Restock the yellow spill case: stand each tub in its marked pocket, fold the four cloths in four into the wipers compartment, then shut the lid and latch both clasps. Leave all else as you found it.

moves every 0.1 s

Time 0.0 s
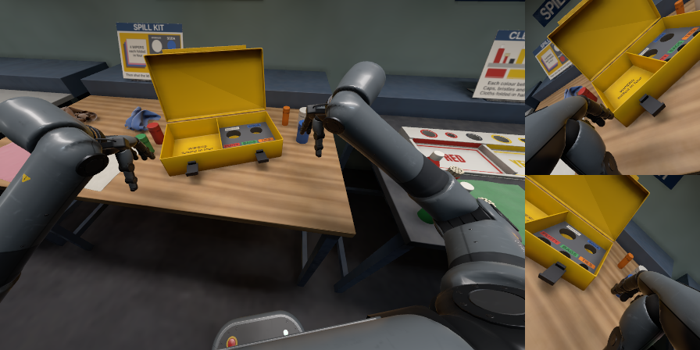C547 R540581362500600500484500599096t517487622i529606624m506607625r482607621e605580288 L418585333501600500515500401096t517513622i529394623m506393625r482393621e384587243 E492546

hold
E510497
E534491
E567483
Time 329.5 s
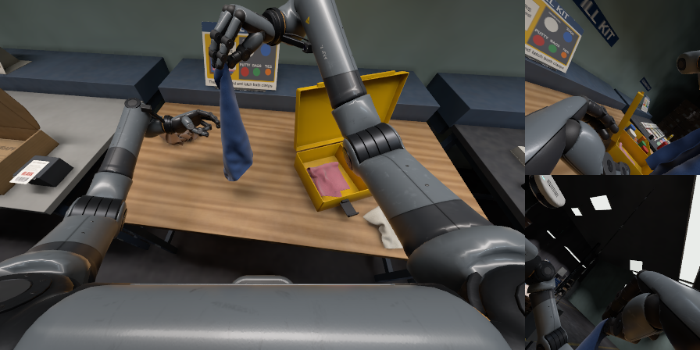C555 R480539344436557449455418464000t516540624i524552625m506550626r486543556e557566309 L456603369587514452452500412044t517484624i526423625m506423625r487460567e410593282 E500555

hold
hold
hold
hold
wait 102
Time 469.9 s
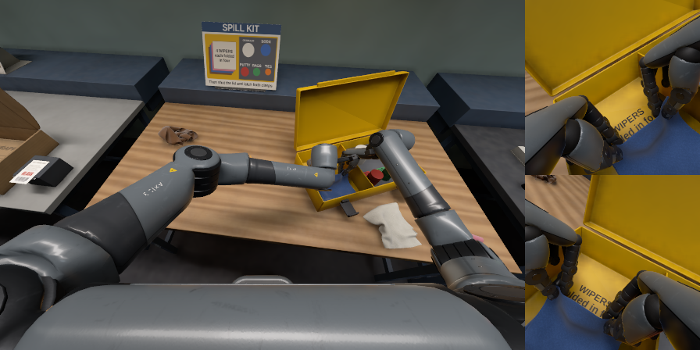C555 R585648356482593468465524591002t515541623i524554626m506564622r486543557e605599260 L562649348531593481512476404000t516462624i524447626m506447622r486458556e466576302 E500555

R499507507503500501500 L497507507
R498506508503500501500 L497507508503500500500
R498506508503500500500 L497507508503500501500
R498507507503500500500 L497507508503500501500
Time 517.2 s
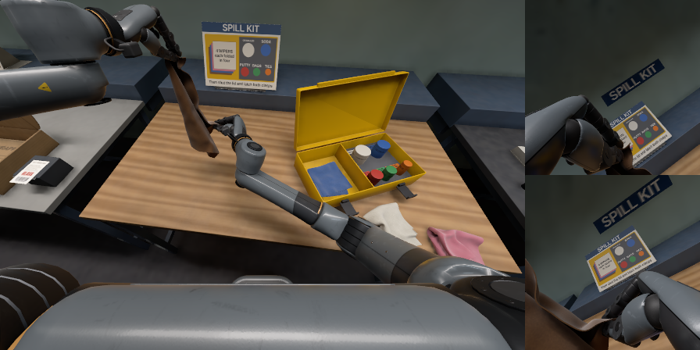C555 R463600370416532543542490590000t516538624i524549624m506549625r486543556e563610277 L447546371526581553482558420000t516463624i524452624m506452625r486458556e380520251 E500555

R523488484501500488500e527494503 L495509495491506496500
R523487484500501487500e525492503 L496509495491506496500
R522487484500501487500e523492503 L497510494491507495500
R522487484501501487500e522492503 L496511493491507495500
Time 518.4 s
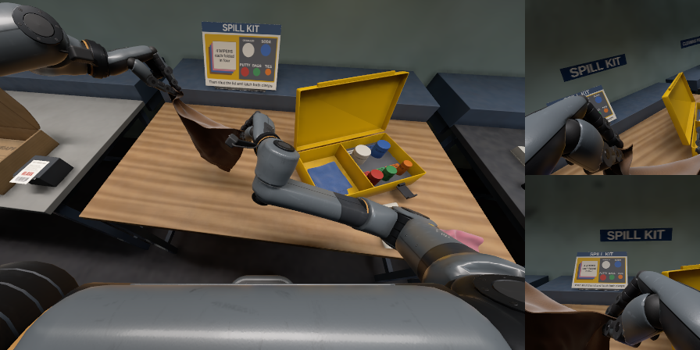C555 R488587346447570547532465588000t516538624i524549624m506548625r486543556e585601279 L442562360553584511468532411000t515463624i524452624m506452625r486458556e380519250 E500555

R506493476500501487500e499493509 L498516491491507495500
R504494475500501487500 L497517491492506495500
R502494475501501487500 L497517491492506495500
R501494474501501488500 L496516490491507495500
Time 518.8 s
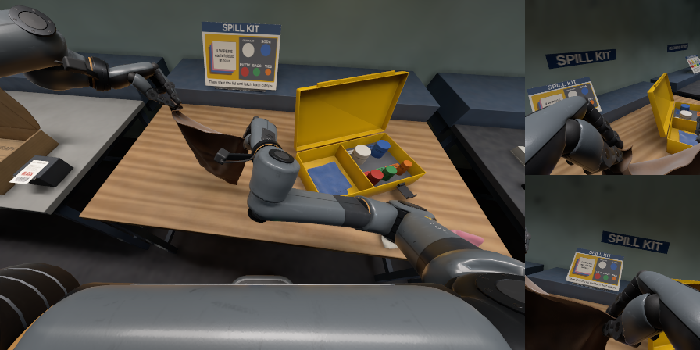C555 R490585335462578549526459587000t515538624i524549624m506548625r486543556e583599283 L441569356560580496462523411000t515463624i524452624m506452625r486458556e381520253 E500555

R501494473500501488500 L496516490491507496500
R501495473500501487500 L497516491492506496500
R501495474501501487500e480504505 L498516491492506495500e498513509
R501495474501501488500e476510499 L497516491492506495500e495521508
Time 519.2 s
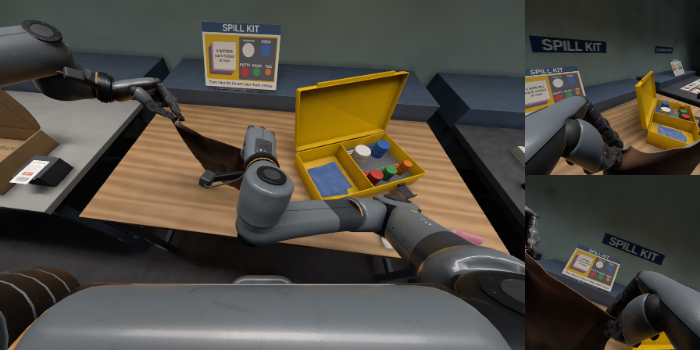C555 R492583324478583550519453586000t515538624i524549624m506548625r486543556e576599286 L440576351564574480454515412000t515463624i524452624m506452625r486458556e381522257 E500555

R500496475500501489500e471519488 L495516491492506496500e496520507
R500497478500500490500e465530473 L496513493493505496500e496516506
R501497484500500492500e469529469 L498510495495503497500e498512505
R502498489500501494500e478518477 L499506496497502498500e499508503
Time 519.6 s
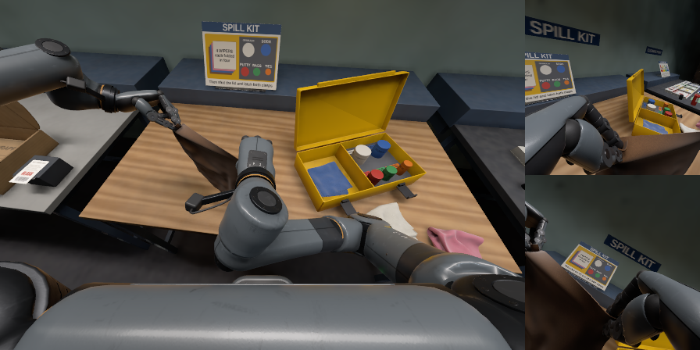C555 R493582315490586551512451586000t515538624i524549624m506548624r486543556e564610277 L439582348566568468449509415000t515463624i524452624m506452625r486458556e380529260 E500555

R501498494e488508488 L500503498
R501500497 L500502500499501500500
hold
hold
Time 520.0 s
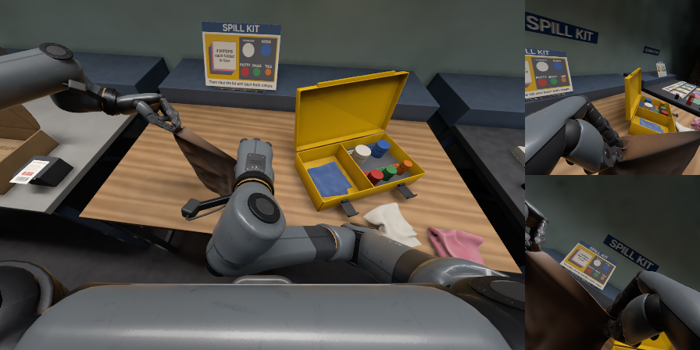C555 R493582313493586551512450586000t515538624i524549624m506548624r486543556e561612273 L439583347566567466447508415000t516463624i524452624m506452625r486458556e379531260 E500555

hold
R500499500
hold
hold
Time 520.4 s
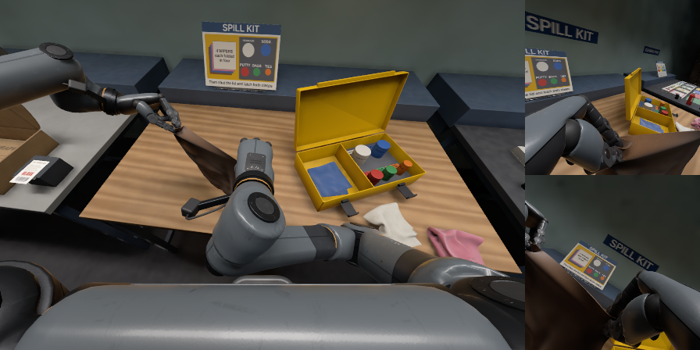C555 R493582313493586551512450586000t515538624i524549624m506548624r486543556e561612274 L439583347566567466448508415000t516463624i524452624m506452625r486458556e379531261 E500555

R500505500e502503494 L500505500
R500511499e505507487 L500510500
R501518499e508510479 L500517500
R502522501e509512473 L501521501
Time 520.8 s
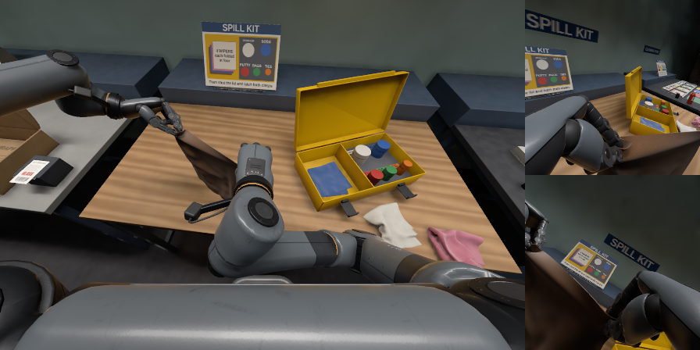C555 R493585313493586551512450586000t515538624i524549624m506548624r486543556e562615268 L439586347566567466448508415000t516463624i524452624m506452625r486458556e380532261 E500555

R505522506498501500500e508512471 L504523506e501513509
R507521511496502500500e505510472 L507522511500500501500e501517512
R509520515495502501500e502508475 L509520515500500502500e503517514
R510519517494502501500e503505483 L510518516501500503500e504517515
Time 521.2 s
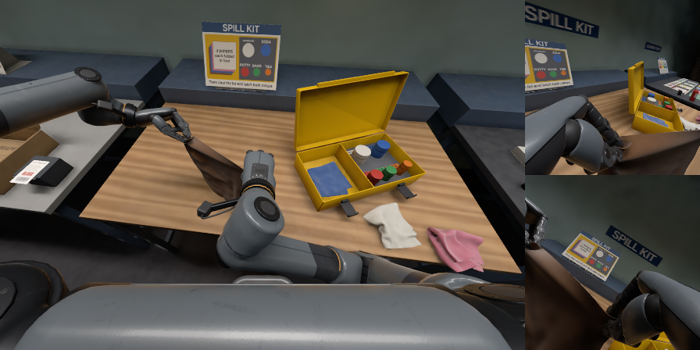C555 R495594316494588547513454588000t515538624i524549624m506548624r486543556e565619257 L441596350565567465447508415000t516463624i524452624m506452625r486458556e380538267 E500555

R511517517494502501500 L511517517e505518514
R512517517494503501500 L511517517500499502500e506518516
R512517518494503501500 L511517517500499502500e507518515
R511517518494503501500e503500498 L510517517501499502500e508519515
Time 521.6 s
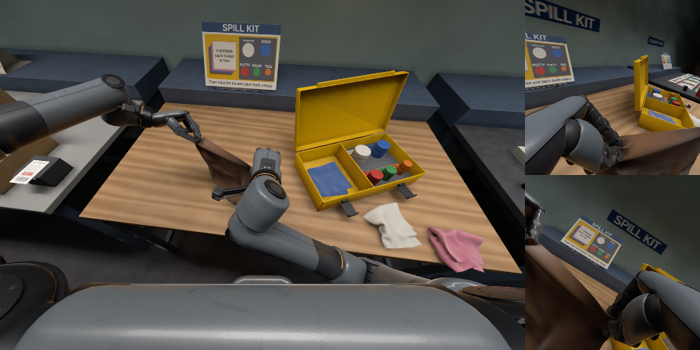C555 R499602323494592539518462591000t515538624i524549624m506548624r486543556e566620254 L445603357563569465447506415000t516463624i524452624m506452625r486458556e383546274 E500555

R511517518494503501500 L510517517501500503500e508520513
R511517518494502501500 L510517517500500503500e510518514
R511517517494502501500 L510518517
R512517518494503501500 L511517517501499502500
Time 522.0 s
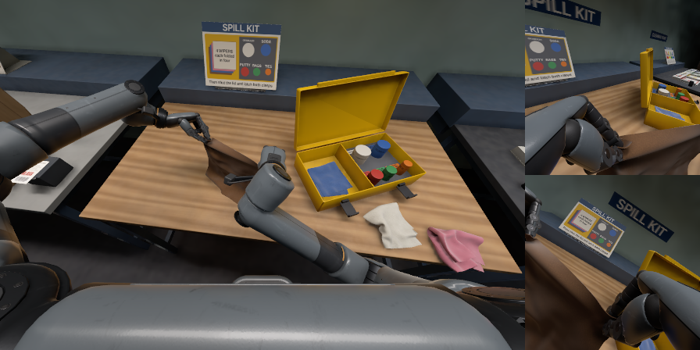C555 R504610331494595531521471593000t515538624i524549624m506548624r486543556e567620254 L450611365561571465447504415000t516463624i524452624m506452625r486458556e388554280 E500555

R512517518494503501500 L511517517
R511517518494503501500 L510517517500500502500
R511517518494503501500 L510517517500500503500
R511517518494503501500 L511517517
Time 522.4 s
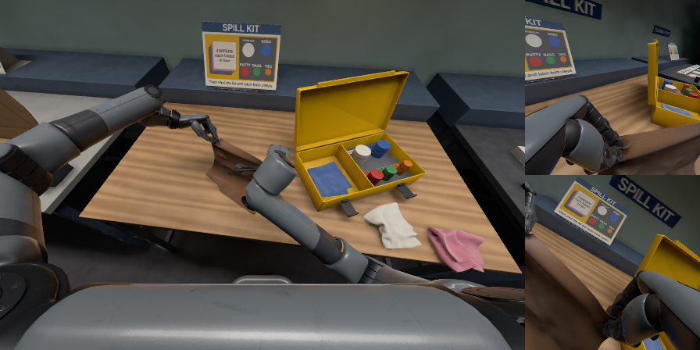C555 R509619339494598521526481595000t516539624i524549624m506548625r486543556e567619254 L455619373559573466447503415000t516463624i524452624m506452625r486458556e395559288 E500555

R511517518494502501500e506496510 L511517517501499502500
R511517518494502501500e508495512 L510517517500499502500
R512516518494503501500 L510517517500500503500
R512516518494503501500 L511517517
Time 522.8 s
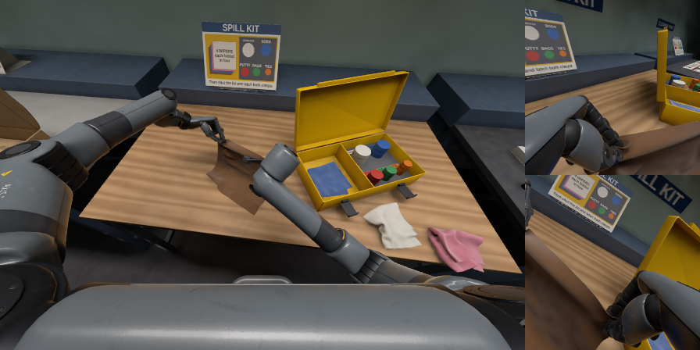C555 R513626347493599512530491595000t516539624i524549624m506548625r486543556e568618258 L459627380557575466447501415000t516463624i524452624m506452625r486458556e404564295 E500555

R511516517494503501500 L510517516501500502500
R510516516494502501500 L509516515
R508512512496502501500 L507512512500499502500
R506508508497502500500 L505508508
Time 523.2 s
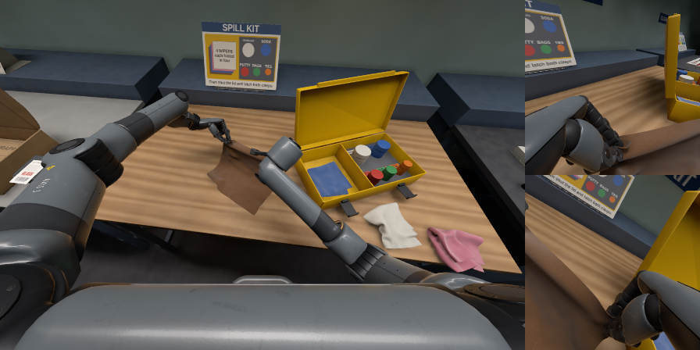C555 R517633353492600504533499594000t516539624i524549624m506548625r486543556e567617261 L463634386555576466447500415000t516463624i524451624m506452625r486458556e416568300 E500555

R503503504499501500500 L502503504
hold
hold
hold
